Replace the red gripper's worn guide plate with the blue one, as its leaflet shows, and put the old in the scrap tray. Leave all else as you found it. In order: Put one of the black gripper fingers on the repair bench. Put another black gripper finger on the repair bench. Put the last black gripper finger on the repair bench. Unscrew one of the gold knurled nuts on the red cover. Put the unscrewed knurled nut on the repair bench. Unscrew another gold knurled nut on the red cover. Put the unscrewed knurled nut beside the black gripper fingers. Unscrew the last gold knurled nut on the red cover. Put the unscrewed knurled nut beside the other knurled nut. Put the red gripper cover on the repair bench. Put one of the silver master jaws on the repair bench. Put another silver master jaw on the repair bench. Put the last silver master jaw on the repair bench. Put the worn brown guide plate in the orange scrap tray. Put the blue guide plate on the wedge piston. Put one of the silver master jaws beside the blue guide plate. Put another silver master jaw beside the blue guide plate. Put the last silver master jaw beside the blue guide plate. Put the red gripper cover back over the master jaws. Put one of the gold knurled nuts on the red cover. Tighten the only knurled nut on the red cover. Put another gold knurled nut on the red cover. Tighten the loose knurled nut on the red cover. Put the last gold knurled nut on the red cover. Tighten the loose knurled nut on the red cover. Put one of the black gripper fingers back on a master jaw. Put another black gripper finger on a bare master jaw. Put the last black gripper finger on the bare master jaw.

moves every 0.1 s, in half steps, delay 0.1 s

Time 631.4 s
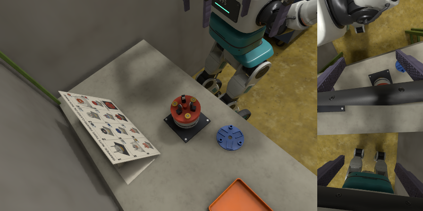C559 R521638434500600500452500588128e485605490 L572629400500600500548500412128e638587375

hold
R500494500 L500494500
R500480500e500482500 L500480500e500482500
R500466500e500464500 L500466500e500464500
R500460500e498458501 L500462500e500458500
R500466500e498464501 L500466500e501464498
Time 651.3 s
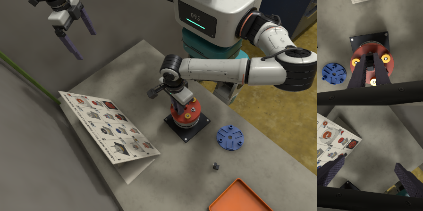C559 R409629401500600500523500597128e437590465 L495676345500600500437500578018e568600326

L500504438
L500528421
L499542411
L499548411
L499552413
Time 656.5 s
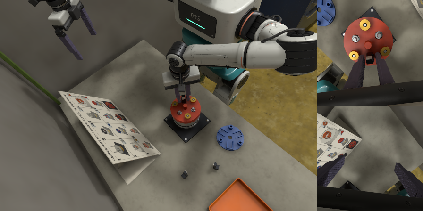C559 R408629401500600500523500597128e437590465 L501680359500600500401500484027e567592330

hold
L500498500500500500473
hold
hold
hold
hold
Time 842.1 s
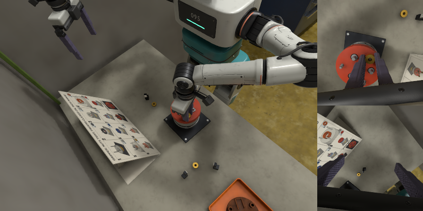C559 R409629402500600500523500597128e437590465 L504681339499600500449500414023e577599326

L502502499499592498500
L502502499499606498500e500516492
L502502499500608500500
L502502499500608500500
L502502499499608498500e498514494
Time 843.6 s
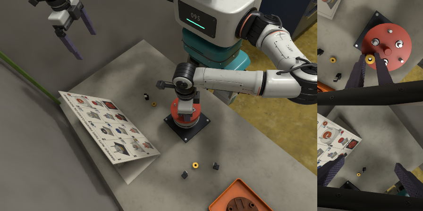C559 R409629401500600500523500597128e437590465 L504681339500600500513500599023e577611321

L500502500499608498500e499506498
L500502500500610500500
L500502500502610499500
L500502500502608499500e497512497
L500502500500608500500
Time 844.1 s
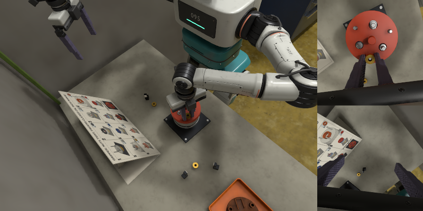C559 R408629402500600500523500597128e437590465 L504681339500600500592500539023e577613320

L500502500500608500500e499506498
L500502500500608500500
L500502500500608500500
L502502499499608498500
L502502499500608500500e502504499
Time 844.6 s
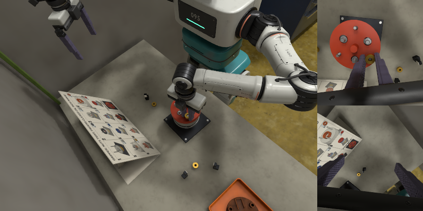C559 R409629401500600500523500597128e437590465 L504681339500600500580500440023e577616320

L502502499500608500500
L502502499499600498500
L502502499499562498500
hold
L502502499500502500500
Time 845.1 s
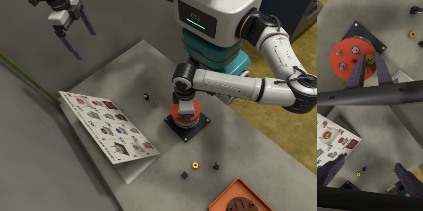C559 R408629401500600500523500597128e437590465 L504681339500600500496500400023e576618319

hold
L500500500
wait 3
L500500500500500500514
L500500500500500500510
hold
hold
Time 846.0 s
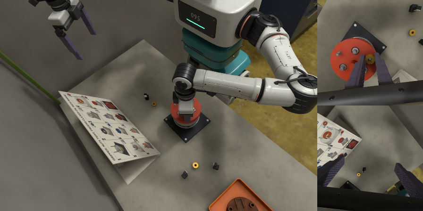C559 R409629401500600500523500597128e437590465 L504681339500600500493500400027e576618319

L500500500500498500500
L500500500500464500500
L502502499500418500500
L502502499500396500500
L500500500500392500500e499490502
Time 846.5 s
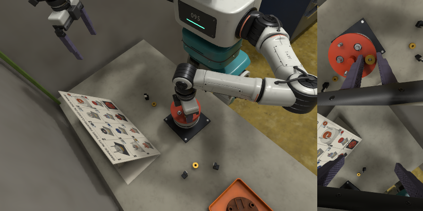C559 R409629401500600500523500597128e437590465 L504682339500600500533500406033e577618319

L500500500500392500500
L500500500500392500500e503486503
L500500500500392500500
L500498500500392500500
L500500500500392500500
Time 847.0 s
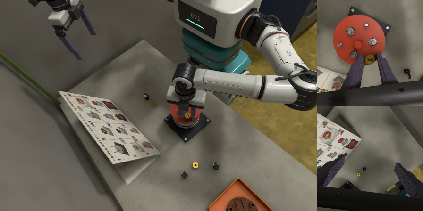C559 R409629401500600500523500597128e437591465 L504682339500600500598500481033e577615320

L500500500500392500500e501490502
L500500500500392500500
L500500500501392502500e501488504
L500500500501392502500
L500500500500392500500
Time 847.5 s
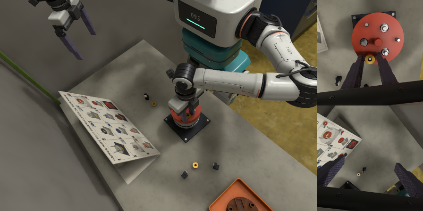C559 R409629401500600500523500597128e437590465 L504682339500600500574500568033e577613321

L500500500500392500500e499486504
L500500500500392500500
L501500502500392500500
L500500500500392500500
L500500500500392500500e500484506
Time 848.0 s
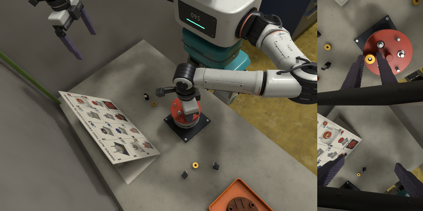C559 R409629401500600500523500597128e437590465 L504682339500600500469500595033e577610321

L500500500500392500500
L500498500500392500500
L500498500500392500500
L500500500500392500500e498482507
L500500500499392498500
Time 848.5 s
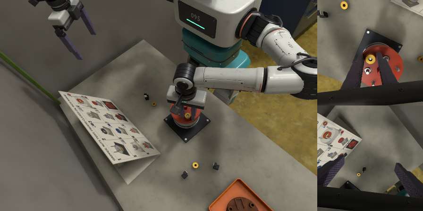C559 R409629401500600500523500597128e437591465 L504681339500600500405500531033e577607323

L500500500500392500500
L500500500500392500500
L500500500500392500500e496480509
L500500500500396500500
L500498500500430500500
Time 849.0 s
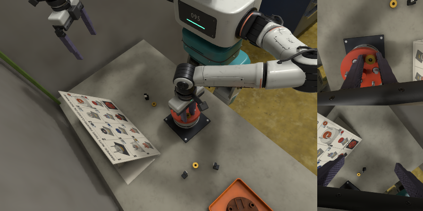C559 R409629401500600500523500597128e437590465 L504682339500600500432500426033e577602325

L500500500500474500500
L500500500
L500500500500500500467
hold
hold
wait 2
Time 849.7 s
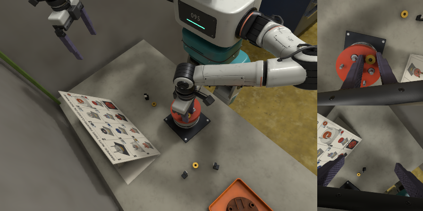C559 R409629401500600500523500597128e437590465 L504681339499600500450500414025e577600325

hold
L501500502499504498500
L501500502499538498500
L501500502500582500500
L501500502502604499500
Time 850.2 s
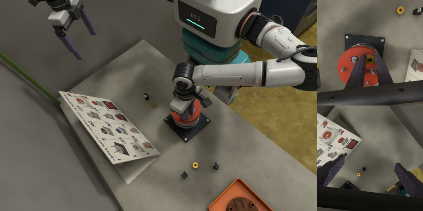C559 R408629401500600500523500597128e437590465 L504681339500600499433500426023e577601325

L501500502502608499500e500514494
L501500502500608500500
L501500502500608500500
L501500502502610499500e501512496
L502500501502610499500
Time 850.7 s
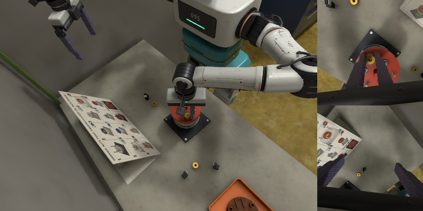C559 R408629401500600500523500597128e437590465 L504681339500600499400500509023e577605323

L502500501500608500500
L502500501500608500500
L502500501500608500500e499512496
L502500501499608498500
L502500501499608498500
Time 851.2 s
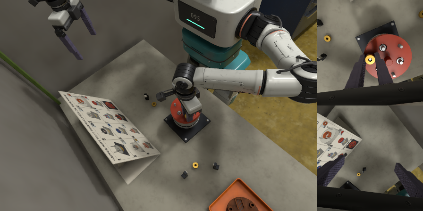C559 R408629401500600500523500597128e437590465 L504681339499600500458500591023e577609322

L502500501500608500500e499510498
L502500501500608500500
L502500501499608498500
L502500499499608498500e499508496
L502500499500608500500
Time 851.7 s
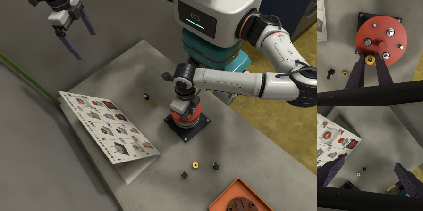C559 R408629401500600500523500597128e437591465 L504682339500600500557500582023e577612321

L502500499500608500500
L502500499500608500500e498510499
L502500499500608500500
L502500499500608500500
L502500499500608500500e498508499
